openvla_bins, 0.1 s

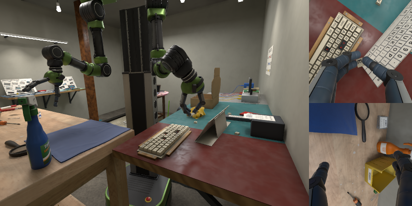R -556 -29 738, -24 88 -40, -36 -47 -81, 126, tips 0 -75 146, 12 74 147, -12 74 147. L 160 34 641, 8 89 46, 100 -5 -8, 5, tips 0 12 145, 12 -8 146, -12 -13 147. Base. Camera 296, -4 -98 -21

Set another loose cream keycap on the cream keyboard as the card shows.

128 128 128 128 128 128 255 128 128 128 128 128 128 128 128 128 122 132 132 145 148 134 4 128 128 128 128 128 128 128 128 128 128 128 128
